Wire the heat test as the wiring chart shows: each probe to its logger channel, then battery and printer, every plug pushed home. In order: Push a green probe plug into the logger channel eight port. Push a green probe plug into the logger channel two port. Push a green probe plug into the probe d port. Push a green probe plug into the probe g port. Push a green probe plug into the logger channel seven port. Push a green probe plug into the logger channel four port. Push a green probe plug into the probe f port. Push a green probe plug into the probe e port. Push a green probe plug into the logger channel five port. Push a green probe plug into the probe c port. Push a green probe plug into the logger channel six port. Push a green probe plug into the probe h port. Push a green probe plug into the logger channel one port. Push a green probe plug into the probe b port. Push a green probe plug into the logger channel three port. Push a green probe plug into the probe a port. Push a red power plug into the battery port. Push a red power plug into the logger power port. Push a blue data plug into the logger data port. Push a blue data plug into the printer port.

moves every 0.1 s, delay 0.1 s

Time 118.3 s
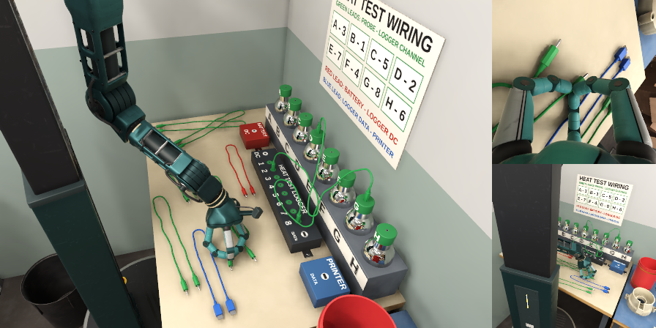C541 R493699385513582444425471441005t500487636i507504634m489506635e424612435

R500500500t500503498i500500501
R500497500m503498498
R500494500m503497498
R500492500t500504498i499499500m504497498
R500490500t500505497i496498497m505496497
R500487500i495497497m506496496
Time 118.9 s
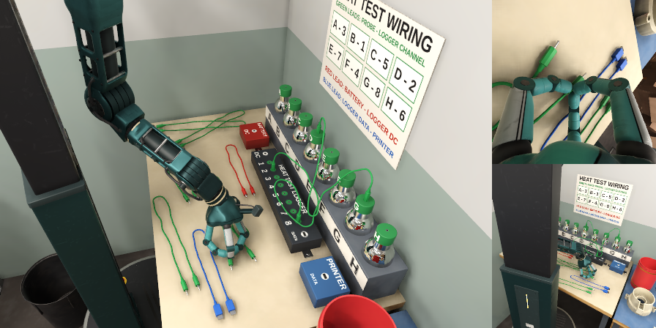C541 R493696385513582444425471441005t500488636i506504635m489506636e422612436

R500486500t500506496m507495495
R500485500t500507496i496498498m508495495
R500488500t500508495i496498497m508494494
R500494500i495497496m509494493
Rt500509494i494497496m510493493
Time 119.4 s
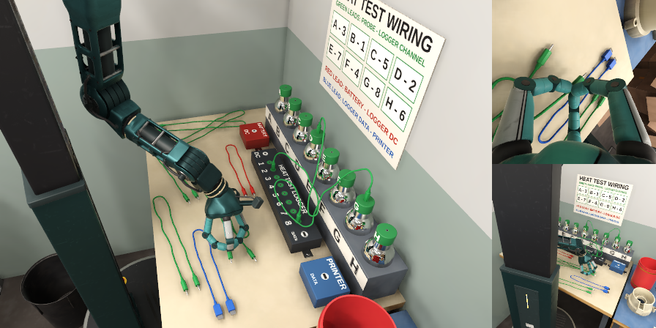C541 R493689385513582444425471441002t500489636i504502633m490506636e420611438

Ri494496495m510493492
Rt500509494i493496495m511493492
Rt500510493i492495494m512492491
Ri492495493m512492490
R501495502501501499500t500511492i491495492m513492489
